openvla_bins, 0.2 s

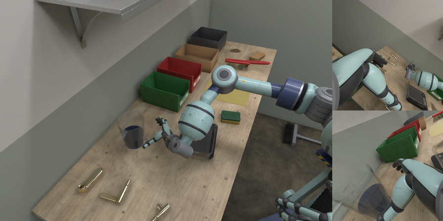R -76 101 1005, -83 17 52, 31 -63 71, 96, tips 15 -36 107, 21 129 107, 4 130 109, -13 129 106. L 296 178 475, -15 -18 97, 95 -31 9, 96, tips 15 12 123, 21 -106 124, 4 -106 125, -13 -107 122. Camera 835, -3 -74 -67

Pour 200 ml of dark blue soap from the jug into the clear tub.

121 131 132 128 129 129 255 128 134 132 128 123 132 128 125 130 128 128 128 128 128 128 128 128 128 255 128 128 128 128 128 128 128 128 128 128 128 128
